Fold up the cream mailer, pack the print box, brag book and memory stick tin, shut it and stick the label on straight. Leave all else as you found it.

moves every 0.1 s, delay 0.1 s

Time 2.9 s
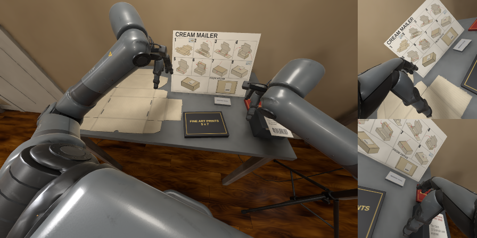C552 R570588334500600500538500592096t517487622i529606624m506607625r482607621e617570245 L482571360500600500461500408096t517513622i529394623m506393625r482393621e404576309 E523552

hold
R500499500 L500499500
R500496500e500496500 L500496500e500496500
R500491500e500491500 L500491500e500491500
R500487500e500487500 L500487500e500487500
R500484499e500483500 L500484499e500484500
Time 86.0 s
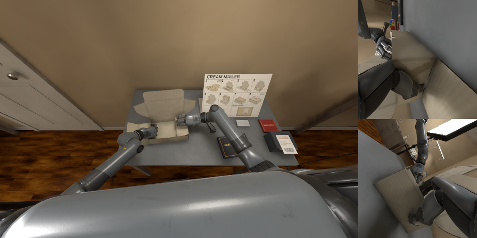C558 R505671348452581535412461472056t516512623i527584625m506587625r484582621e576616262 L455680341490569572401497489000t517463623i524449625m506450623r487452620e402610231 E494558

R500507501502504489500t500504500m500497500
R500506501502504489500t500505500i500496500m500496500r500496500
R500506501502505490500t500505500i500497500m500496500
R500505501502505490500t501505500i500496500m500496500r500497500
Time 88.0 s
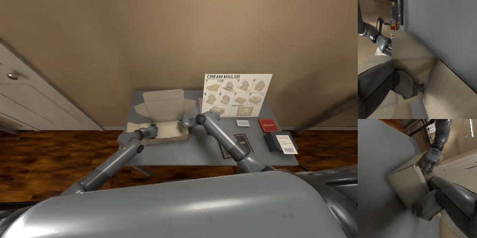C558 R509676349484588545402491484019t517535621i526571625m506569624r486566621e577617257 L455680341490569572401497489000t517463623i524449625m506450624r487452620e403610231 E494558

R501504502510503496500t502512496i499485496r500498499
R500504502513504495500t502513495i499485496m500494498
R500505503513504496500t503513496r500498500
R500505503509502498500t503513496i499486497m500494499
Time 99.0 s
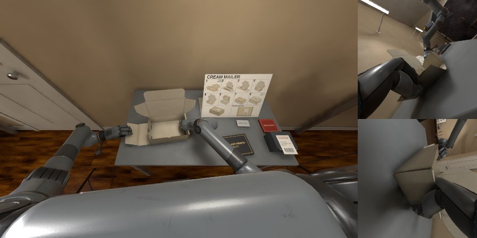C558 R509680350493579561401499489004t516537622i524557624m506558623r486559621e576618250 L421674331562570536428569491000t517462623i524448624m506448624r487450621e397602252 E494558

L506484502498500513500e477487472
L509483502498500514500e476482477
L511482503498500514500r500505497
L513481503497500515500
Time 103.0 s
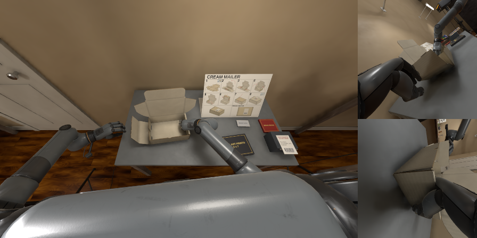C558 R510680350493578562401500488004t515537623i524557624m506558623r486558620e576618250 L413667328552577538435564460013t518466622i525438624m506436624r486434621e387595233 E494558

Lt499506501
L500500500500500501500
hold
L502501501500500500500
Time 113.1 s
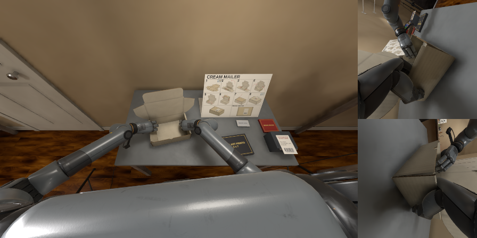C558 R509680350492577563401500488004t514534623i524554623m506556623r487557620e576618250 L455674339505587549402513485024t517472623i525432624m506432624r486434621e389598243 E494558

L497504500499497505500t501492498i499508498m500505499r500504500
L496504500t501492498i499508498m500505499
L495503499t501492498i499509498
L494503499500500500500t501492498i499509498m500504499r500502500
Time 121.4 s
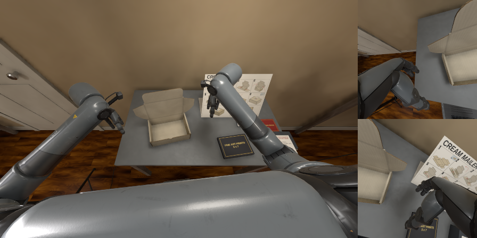C558 R541628342485587452526550582090t516493624i528600625m506600625r483599621e589605274 L429627317535586464560450438088t516506624i528402625m506401625r483402621e383590240 E494558

R501501501499507500500r499507500 Li501492498
R500500500500501500500 L500500500500499500500
Ri500501500
hold
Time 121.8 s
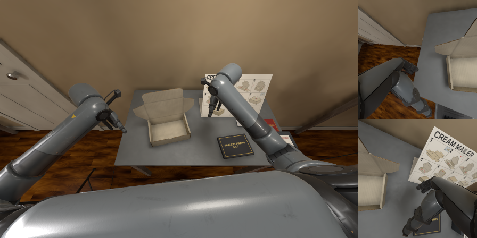C558 R541628342482586453532551580096t517487622i529606623m506606625r482606621e590605274 L429627317538586466564449442096t516513622i529397625m506393625r482394621e382589239 E494558

B495500505
B486500515
B476499527
R498498496 L499498495 B467499538
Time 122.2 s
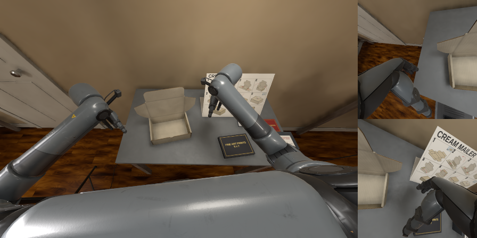C559 R541629342482586452531551580096t517487622i529605624m506606625r482607621e589604272 L429627316537586466564449442096t516513622i529397625m506393625r482394621e382589238 E494558

B459498546
L499499496 B451498554
R500499499 B445497561
B440496566
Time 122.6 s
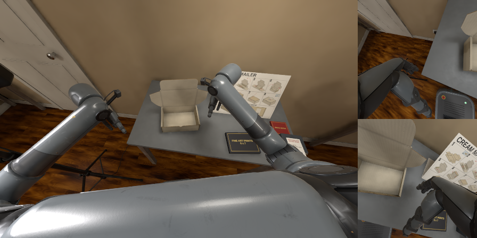C559 R540628342482586452531551580096t517487622i529605624m506606625r482607621e590605274 L429627316538586466564449442096t516513622i529397625m506393625r482394621e382589238 E494558

B436496570
L500499498 B433495571
B432495573
B432495574
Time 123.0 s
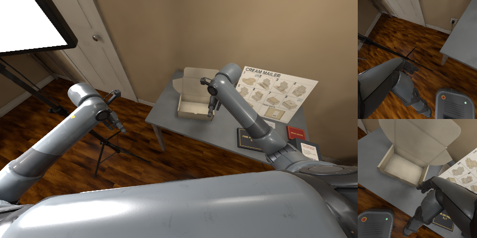C558 R540628343482586453531551580096t517487622i529605624m506606625r482607621e590605275 L429627316538586466564449442096t516513622i529397625m506393625r482394621e382589239 E494558

B433495571
B436496567
B441496562
B447497556
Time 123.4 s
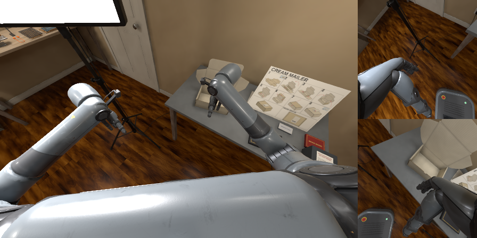C558 R540628343482586453531550580096t517487622i529605624m506606625r482607621e590605275 L428627317538586466564450442096t516513622i529397625m506393625r482394621e382589239 E494558

B454497550
B462498540
L501501503 B470498531
R502501502 B479499520
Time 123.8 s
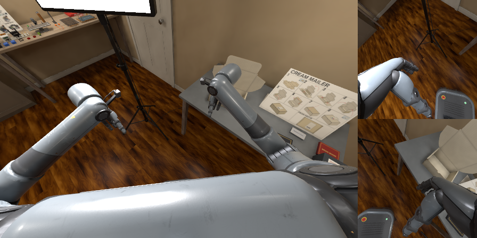C558 R540628343482586453531550580096t517487622i529605624m506606625r482607621e590605275 L428627317538586466564450442096t516513622i529397625m506393625r482394621e382589240 E494558

B489499510
L502501503 B497499500
R501502503 B501499491
B501499480
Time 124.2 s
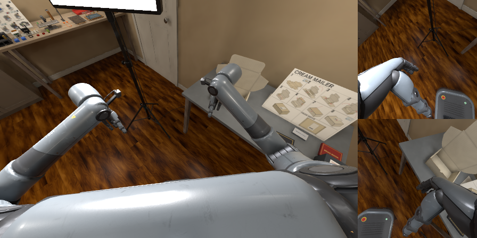C558 R541628342482586453531551580096t517487622i529605624m506606625r482607621e590605274 L429627317538586466564450442096t516513622i529397625m506393625r482394621e382589239 E494558

R501500500 B500499468
B500499456
R502499498 L502498499 B500499446
B500499438
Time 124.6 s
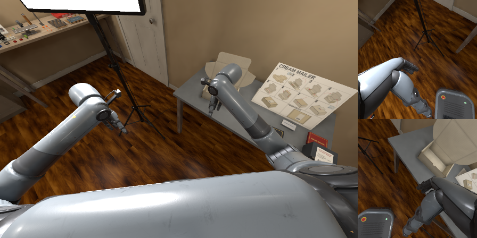C558 R541628343482586453531551580096t517487622i529605624m506606625r482607621e590605275 L429627317538586466564450442096t516513622i529397625m506393625r482394621e382589240 E494558

R501501501 B500499431
B500499426
B499499424
L501500499 B499499422
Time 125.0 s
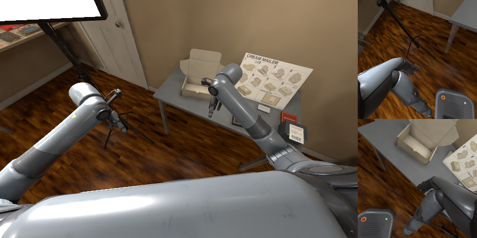C558 R541629342482586452531551580096t517487622i529605624m506606625r482607621e590605273 L429627317538586466564449442096t516513622i529397625m506393625r482394621e382589239 E494558

B499499422
B500499423
R500500500 B500499428
B499499435
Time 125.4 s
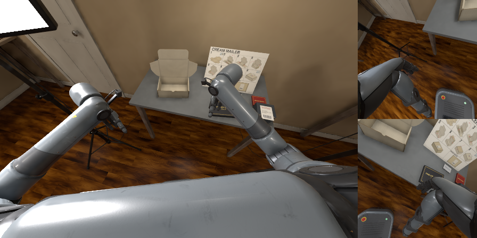C558 R541628342482586453531551580096t517487622i529605624m506606625r482607621e590605274 L429627317537586466564449442096t516513622i529397625m506393625r482394621e382589240 E494558

B499499442
L499499498 B499499450
B499499460
R499500501 B499499472
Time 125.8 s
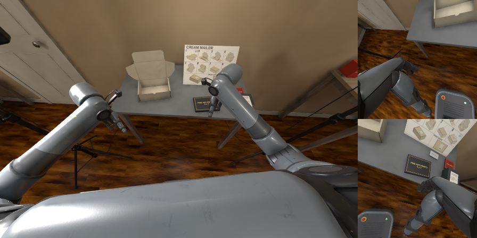C558 R541628342482586453531551580096t517487622i529605624m506606625r482607621e590605274 L429627317537586466564450442096t516513622i529397625m506393625r482394621e382589240 E494558

B499499482
R498500500 B501499491
L498500499 B509499488
R499499500 B524498475
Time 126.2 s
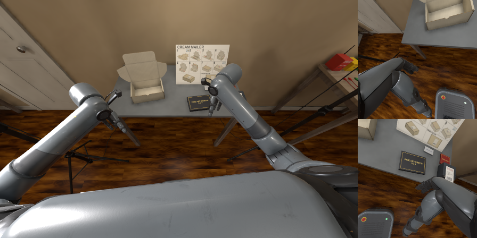C558 R541628343482586453531550581096t517487622i529605624m506606625r482607621e590605275 L429627317537586466564450442096t516513622i529397625m506393625r482394621e382589240 E494558

R501501503 L501501503 B539497460
B549497454
R502504507 B554497449
L501501503 B553498448
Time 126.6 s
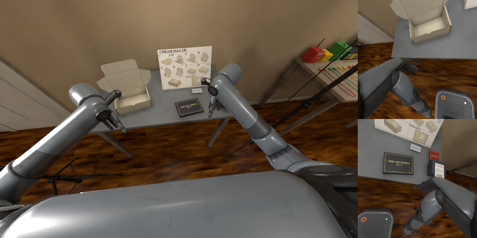C559 R541629342482586452531551580096t517487622i529605624m506606625r482607621e590605273 L429627316538586466564449442096t516513622i529397625m506393625r482394621e382589238 E494558

B547498453
B536499464
B521500480
hold
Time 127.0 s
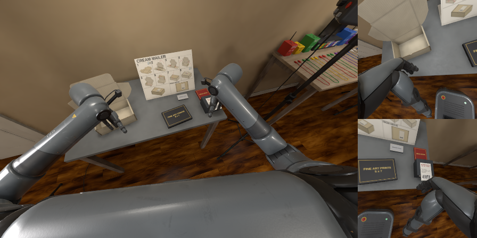C559 R541629342482586452531551580096t517487622i529605624m506606625r482607621e589604272 L429627316537586466564449442096t516513622i529397625m506393625r482394621e382589238 E494558

R497497496 L497498494
R497497495 L497498494
hold
hold
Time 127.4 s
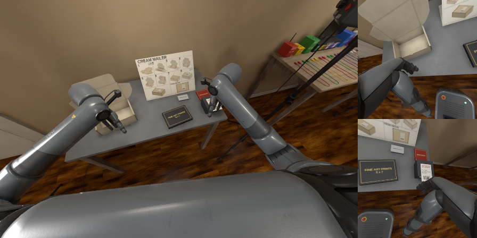C558 R541628343482586453531550581096t517487622i529605624m506606625r482607621e590605275 L429627317538586466564450442096t516513622i529397625m506393625r482394621e383589240 E494558

hold
hold
hold
hold
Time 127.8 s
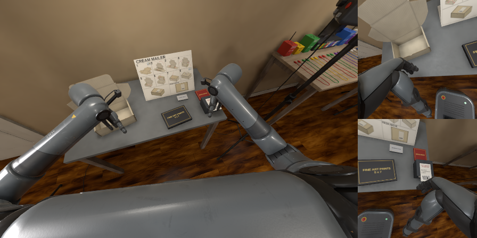C558 R541628342482586452531551580096t517487622i529605624m506606625r482607621e589605274 L429627317537586466564449442096t516513622i529397625m506393625r482394621e382589239 E494558

hold
Lt503499501i500495498
Lt528482503i501492497m500494499r500498499
Lt554452493i503474486m500481496r499489496
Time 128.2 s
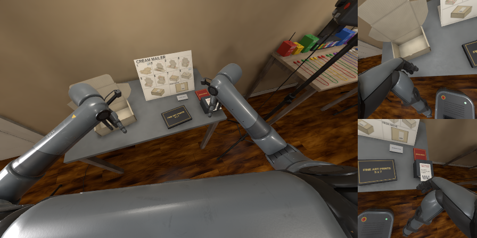C558 R541628342482586453531551580096t517487622i529605624m506606625r482607621e589605274 L429627317537586466564449442096t524510623i529395624m506392625r482393621e382589239 E494558

Lt557423474i504469480m500468488r498475488
Lt526410456i503472479m500464481r497472483
Lt492427458m500478487
Lm500487489r499490492
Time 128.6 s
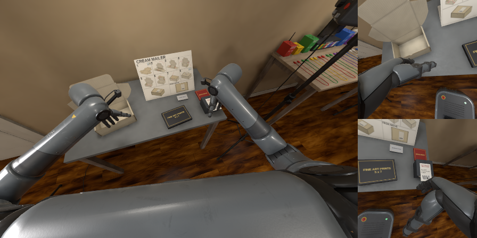C558 R541628342482586453531551580096t517487622i529605624m506606625r482607621e590605274 L429627317537586466564449442041t578416584i533363604m506354608r479365605e382589239 E494558

Lt483483491i501496495m500494493r499492493
Lt492494497i500497496r499494494
Rt502501501i500502499m500501500 Lt497498499i500499499r499496495
Rt527518503i501506498m500506499r500502499 Li501496495m500499499
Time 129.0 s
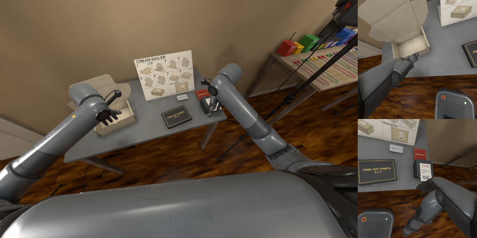C558 R541628342482586453531551580096t518487622i529605624m506607625r482607621e590605274 L429627317537586466564450442027t561398574i533362602m506348602r478357598e382589239 E494558

Rt554548493i503523487m500516496r499511496 Lt497499500r500499499
Rt557576474i503531480m500532488r498518492
Rt527590456i503529479m500537481r497532480
Rt493573458m500525485r498522485
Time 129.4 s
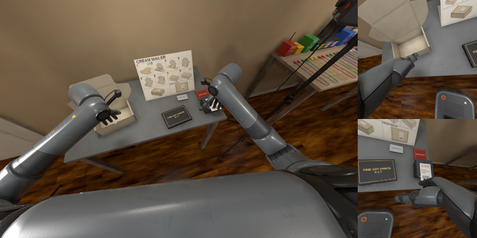C558 R541628342482586453531551580060t583558600i532631609m506638614r480626613e590605274 L429627317537586466564449442027t558397574i533360600m506347601r478356597e382589239 E494558

Rt479543475i501509491m500511491r499513489
Ri500504496m500506493r499507493
Rt490506497i500500499r499506494
R497502502500501501500t494504498e501498502 L505502504501498499500
